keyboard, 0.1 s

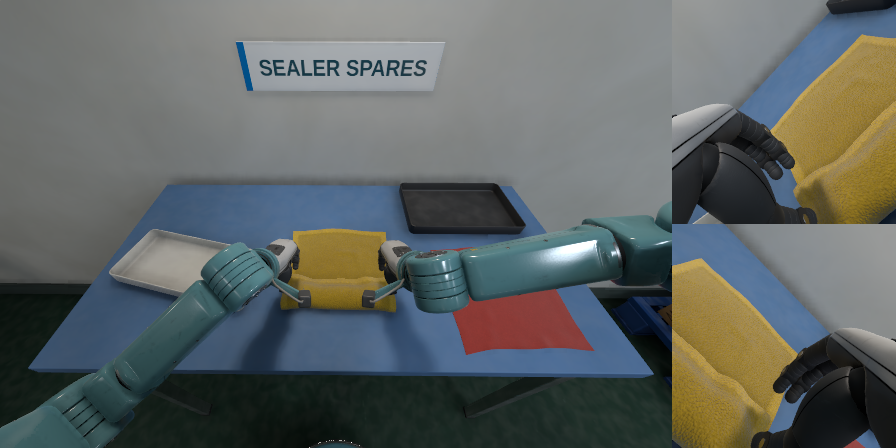R 109 475 300, -1 100 9, -5 -9 99, 41, tips 15 19 124, 21 74 125, 4 75 125. L -100 476 304, 1 100 9, -11 9 -99, 41, tips 15 -19 124, 21 -75 125, 4 -75 125. Base. Head 0 46. Camera 1347, 0 72 70, 100 0 0

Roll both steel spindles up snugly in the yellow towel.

R> a5 f2 s7 i4 q1 x1 L> d6 f1 s7 i4 e1 l1
